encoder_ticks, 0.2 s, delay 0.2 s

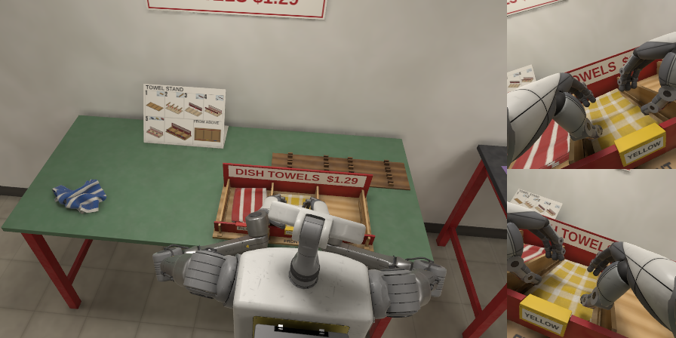R joints 34 39 -67 112 -15 -58 98, 617 -48 89, 37 35 -86, 92 -1 39, 50, tips 13 18 134, 25 83 135, 7 84 135, -11 84 131. L joints 28 36 -59 112 -14 -55 88, 617 51 89, 36 -36 -86, -92 1 -40, 50, tips 13 -18 134, 25 -84 135, 7 -84 135, -12 -84 132. Torso joints 762. Base. Camera -448 76 1363, 71 7 -70, 10 -99 1
2431,2494,1283,3325,1873,1389,3164,50,13,18,134,25,83,135,7,84,135,-11,84,131,2362,2454,1374,3324,1890,1421,3050,50,13,-18,134,25,-84,135,7,-84,135,-12,-84,132,762,0,0,2048

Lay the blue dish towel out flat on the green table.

2438,2504,1279,3354,1882,1368,3163,50,13,17,134,25,84,136,7,84,135,-11,84,131,2368,2466,1370,3353,1899,1399,3051,50,13,-18,134,26,-85,136,7,-83,136,-12,-84,131,763,0,0,2048
